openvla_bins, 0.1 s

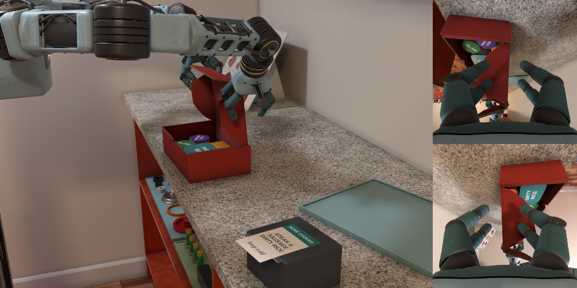R 69 -86 1238, -8 57 82, -97 14 -20, 48, tips 19 -33 131, 19 32 131, -19 31 131, -19 -32 131. L -30 -170 1493, 31 92 -22, 89 -21 41, 48, tips 18 32 131, 19 -32 131, -19 -31 131, -19 32 131. Base. Camera 1389, -3 -94 -33

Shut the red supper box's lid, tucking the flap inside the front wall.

127 126 133 128 126 127 111 128 128 128 128 128 128 128 128 128 128 128 128 130 130 123 128 130 129 111 128 128 128 128 128 128 128 128 128 128 128 128 128 128 128
